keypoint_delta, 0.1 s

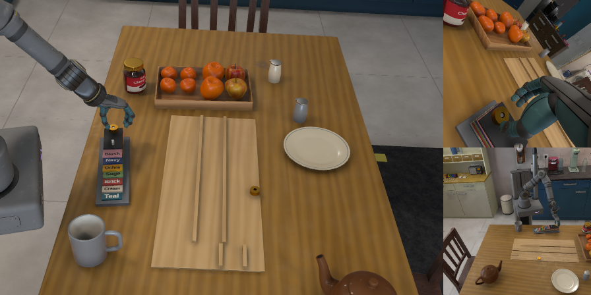R -243 945 1210, 0 100 -1, 93 0 37, 37, tips 13 14 104, 20 64 106, 5 64 105. Base. Camera 1027, 3 64 77, 100 -5 0

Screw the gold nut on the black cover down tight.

R492499501520500479476501522t500500500i500500500m500500500 B500500500
